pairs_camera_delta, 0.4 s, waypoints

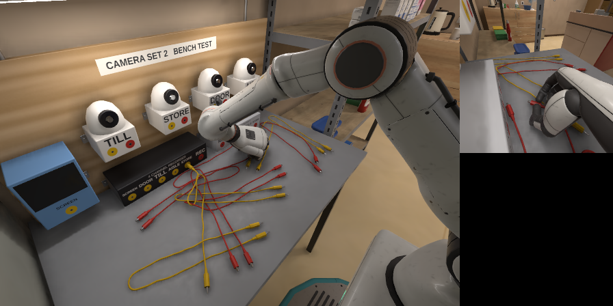R 79 -19 894, -2 37 93, 100 -4 4, 0, tips 24 59 154, 25 87 155, 9 62 100, -14 58 89, -30 56 80. Base. Camera 1344, 0 -78 -63

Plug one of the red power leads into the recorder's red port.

position x=-10 y=-1 z=+0 rotation rx=-0.8 ry=-7.6 rz=-6.1 grip=+1 thumb thumb_x=+1 thumb_y=+7 thumb_z=-3 index index_x=+2 index_y=-7 index_z=-2 middle middle_x=+0 middle_y=+0 middle_z=-3 ring ring_x=+0 ring_y=+1 ring_z=-3 little little_x=+0 little_y=+1 little_z=-2 | base forward=+0 left=+0 turn_left=+0.0
